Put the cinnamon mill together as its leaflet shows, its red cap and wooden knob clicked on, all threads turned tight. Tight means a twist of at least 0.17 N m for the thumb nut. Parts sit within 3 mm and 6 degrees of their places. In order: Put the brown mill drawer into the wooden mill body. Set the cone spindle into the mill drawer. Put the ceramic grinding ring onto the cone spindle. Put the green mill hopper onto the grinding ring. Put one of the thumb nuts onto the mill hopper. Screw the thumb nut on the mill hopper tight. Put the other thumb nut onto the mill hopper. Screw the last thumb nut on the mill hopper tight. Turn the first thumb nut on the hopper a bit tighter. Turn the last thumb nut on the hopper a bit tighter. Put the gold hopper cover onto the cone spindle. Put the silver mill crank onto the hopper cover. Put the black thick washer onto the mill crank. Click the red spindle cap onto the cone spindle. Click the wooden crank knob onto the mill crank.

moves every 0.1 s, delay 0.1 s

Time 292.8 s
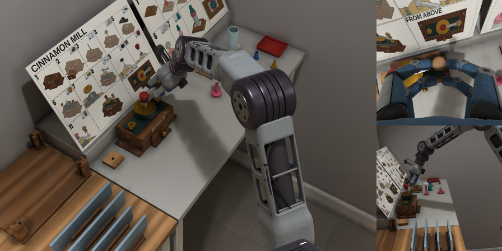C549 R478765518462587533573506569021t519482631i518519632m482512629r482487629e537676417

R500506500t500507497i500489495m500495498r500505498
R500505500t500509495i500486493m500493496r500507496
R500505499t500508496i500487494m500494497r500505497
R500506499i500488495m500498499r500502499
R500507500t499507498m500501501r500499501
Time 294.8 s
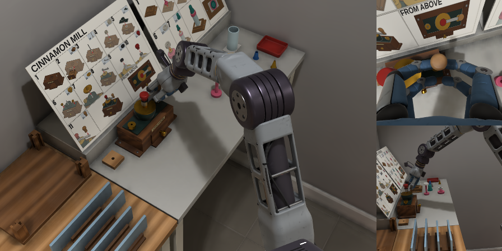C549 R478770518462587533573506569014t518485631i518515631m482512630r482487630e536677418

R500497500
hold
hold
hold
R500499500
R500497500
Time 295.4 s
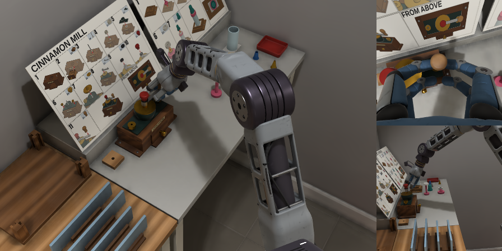C549 R478769518462587533573506569014t518485631i518515631m482512630r482487630e536677418

hold
hold
hold
R500498500
R500497500
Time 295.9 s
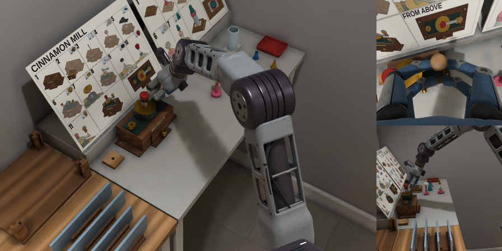C549 R478768518462587533573506569014t518485631i518515631m482512630r482487630e536677418

R500497500
hold
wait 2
R500498500
R500497500
hold
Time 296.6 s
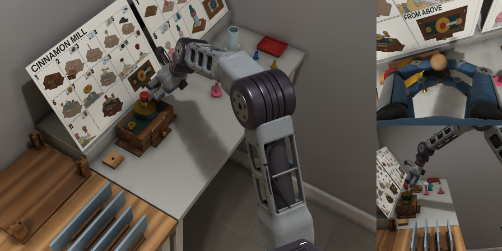C549 R478767518462587533573506569014t518485631i518515631m482512630r482487630e536676417

hold
hold
R500498500
R500497500
R500497500
hold
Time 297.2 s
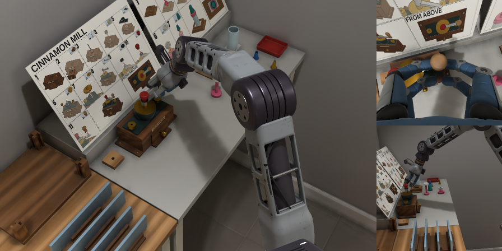C549 R478765518462587533573506569014t518485631i518515631m482512630r482487630e537676417

hold
hold
R501494501
R502489501
R502491501
R500499501
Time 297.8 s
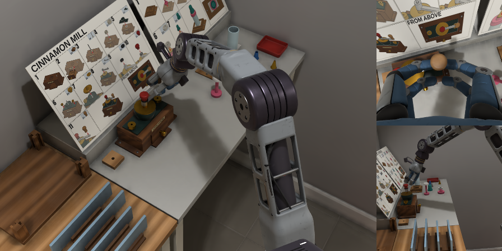C549 R478762518462587533573506569014t518485631i518515631m482512630r482487630e537676416

R500504500
R500506500
R500506500
R500507500
hold
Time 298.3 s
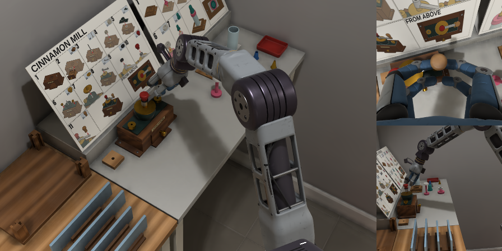C549 R478764518462587533573506569014t518485631i518515631m482512630r482487630e537676417

hold
hold
Rt500501500
Ri500499500
Rt500499500i500501500
Rm500501500r500499500
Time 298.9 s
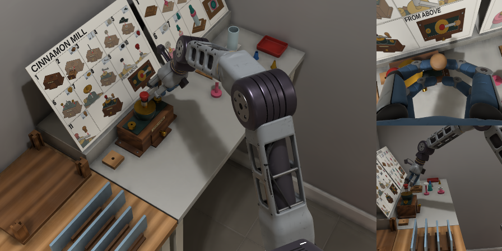C549 R478765518462587533573506569015t518485631i518515631m482512630r482487630e537676417

Rt500499500i500501500m500502500r500498500
Rt500499500i500501500m500502500
Rt500497500i500503500m500504500r500496500
Rt500494499i500506499m500508500r500492500
Rt500491499i500509499m500511500r500490500
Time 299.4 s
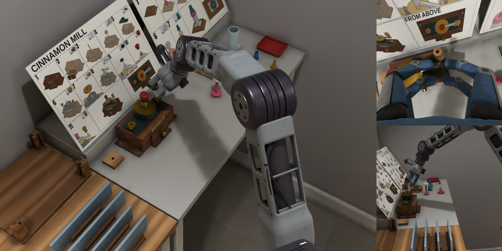C549 R478765518462587533573506569018t518483631i518517631m482515630r482485630e537676417

Rt500494500r500492500
Ri500504500m500505501
hold
hold
hold
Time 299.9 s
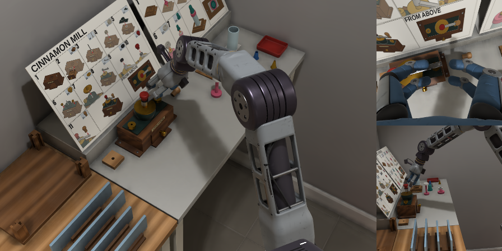C549 R478765518462587533573506569035t518474631i518525630m482525631r482475630e537676417

hold
hold
hold
hold
R500499500
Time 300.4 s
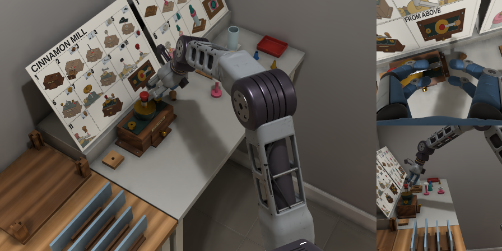C549 R478765518462587533573506569035t518474631i518525630m482525631r482475630e537676417

R500492500
R500485500499500498500
R500486500494500495500
R499492500490500491500
R500497501488500489500
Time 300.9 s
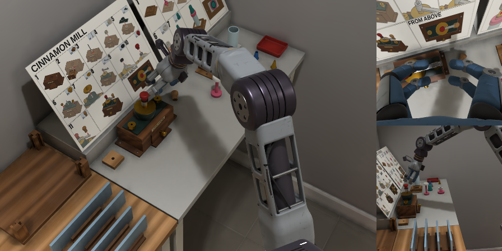C549 R479761518466590528573506568035t518474631i518525630m482525631r482475630e536676417

R500497500488500488500
R501498501489500489500
R501498500490500490500
R501499500492500493500
R499500500495500495500
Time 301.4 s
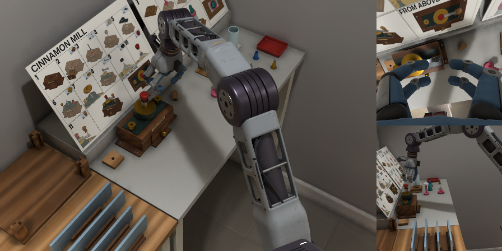C549 R479760517484598509574506567035t518474631i518525630m482525631r482475630e530684426

hold
R500500500499499499500
hold
R500500500
Rt500503500i500498500m500498500r500502500
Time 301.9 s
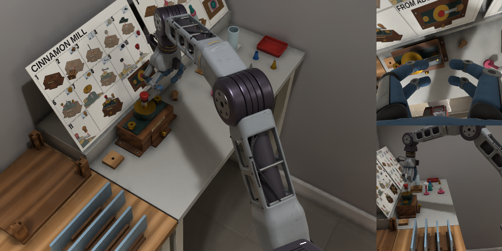C549 R479760517487599506573505568035t518474631i518525630m482525631r482475630e528687429

Rt500506500i500495500m500495500r500505500
Rm500495500
Ri500495500m500495500r500505500
Rt500502500i500495500m500495500r500505500
Rt500502500i500495500m500495500r500505500
Rt500503500i500495500m500495500r500505500
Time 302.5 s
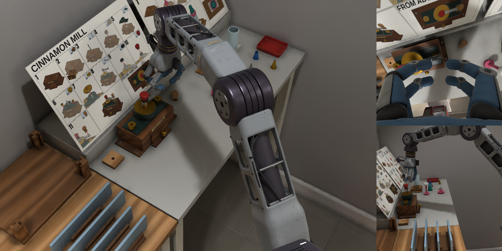C549 R479760517487599506573506568022t518481631i518519630m482519631r482481630e528687429

Rt500503500i500495500m500495500r500505500
Rt500504500i500495500m500495500r500505500
Rt500504500i500495500m500495500r500505500
Rt500504500i500495500m500495500r500505500
Rt500504500i500495500m500495500r500505500
